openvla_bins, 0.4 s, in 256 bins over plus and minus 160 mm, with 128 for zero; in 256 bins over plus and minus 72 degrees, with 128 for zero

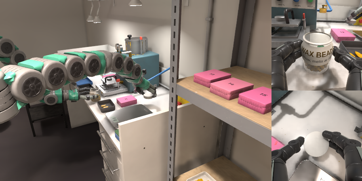R 71 18 1172, 41 46 79, 88 4 -48, 42, tips 0 -34 145, 12 19 146, -12 31 146. L -248 21 1260, 93 -4 37, 36 35 -86, 56, tips 0 37 145, 12 -35 146, -12 -36 146. Camera 542, -4 -92 -39

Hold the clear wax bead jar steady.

128 128 128 128 128 128 55 128 128 128 128 128 128 128 128 128 128 128 128 128 128 128 83 128 128 128 128 128 128 128 128 128
